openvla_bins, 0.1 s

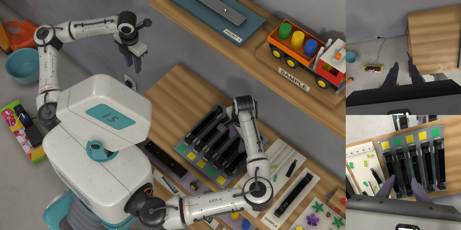R 235 98 1859, 3 50 87, -44 -77 46, 59. L -150 -188 1966, 3 51 86, 74 57 -36, 35. Base. Camera 1734, -2 -50 -86

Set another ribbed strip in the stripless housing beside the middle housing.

135 136 124 128 139 149 170 128 128 128 128 128 128 69 128 128 128
